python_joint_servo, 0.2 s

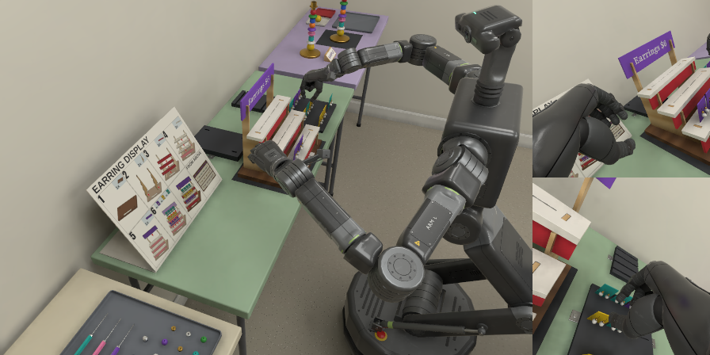R joints 92 50 -86 102 -132 65 -116, 600 -225 140, 17 1 -98, 98 -5 17, 8, tips 15 31 124, 15 64 126, 7 44 74, -10 40 66, -21 39 59. L joints 39 75 -23 109 106 -39 -8, 509 291 224, 30 -48 -82, -78 37 -50, 30, tips 15 -25 125, 21 -70 126, 4 -69 125, -13 -70 121, -28 -72 109. Torso joints 242. Base. Camera 106 1131 977, 34 -68 -66, -89 -45 0
right.servo_j([1.598, 0.880, -1.503, 1.784, -2.304, 1.142, -2.029])
right.gripper.move(0.008)
right.move_thumb(0.015, 0.031, 0.124)
right.move_index(0.015, 0.064, 0.126)
right.move_middle(0.007, 0.044, 0.074)
right.move_ring(-0.010, 0.040, 0.066)
right.move_little(-0.021, 0.039, 0.059)
left.servo_j([0.678, 1.312, -0.396, 1.894, 1.846, -0.685, -0.142])
left.gripper.move(0.030)
left.move_thumb(0.015, -0.025, 0.125)
left.move_index(0.021, -0.070, 0.126)
left.move_middle(0.004, -0.069, 0.125)
left.move_ring(-0.013, -0.070, 0.121)
left.move_little(-0.028, -0.072, 0.109)
torso.move(0.242)
base.move(0.000, 0.000, 0.000)

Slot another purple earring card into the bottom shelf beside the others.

right.servo_j([1.570, 0.906, -1.504, 1.620, -2.257, 0.998, -2.174])
right.move_thumb(0.015, 0.030, 0.125)
right.move_ring(-0.010, 0.040, 0.065)
right.move_little(-0.022, 0.040, 0.059)
left.gripper.move(0.031)
left.move_thumb(0.015, -0.024, 0.125)
left.move_index(0.021, -0.070, 0.125)
left.move_middle(0.004, -0.070, 0.125)
left.move_little(-0.027, -0.072, 0.109)
